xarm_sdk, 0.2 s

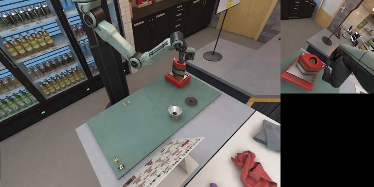R 391 547 1075, -1 3 -100, -35 93 3, 1, tips 22 40 129, 25 68 131, 8 53 78, -13 50 69. Base. Camera 1157 55 1685, -68 12 -72, 27 96 -10
arm.set_servo_cartesian([391.2, 546.8, 1074.7, 178.0, 0.1, -159.3])
arm.set_gripper_position(10)
arm.move_thumb(22.2, 40.0, 129.1)
arm.move_index(24.7, 67.9, 131.0)
arm.move_middle(8.4, 52.9, 77.7)
arm.move_ring(-13.4, 50.5, 68.8)
base.move(0.0, 0.0, 0.0)

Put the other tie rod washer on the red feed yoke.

arm.set_servo_cartesian([380.7, 558.2, 1072.5, 177.6, -0.2, -155.8])
arm.set_gripper_position(2)
arm.move_thumb(22.3, 43.9, 127.5)
arm.move_index(25.4, 64.1, 128.9)
arm.move_middle(8.3, 52.5, 78.3)
